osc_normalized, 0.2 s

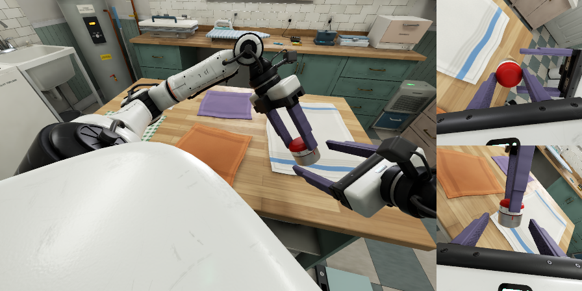R 467 181 1050, 28 79 -55, 92 -6 39, 95. L 466 232 1058, 27 -61 -75, -9 -79 61, 61. Camera 114 70 1361, 39 61 -69, 84 -53 0

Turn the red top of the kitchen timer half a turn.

[0.052, 0.119, -0.094, 0.000, 0.000, 0.000, -0.48, 0.000, 0.001, 0.000, 0.000, 0.000, 0.000, 0.20]
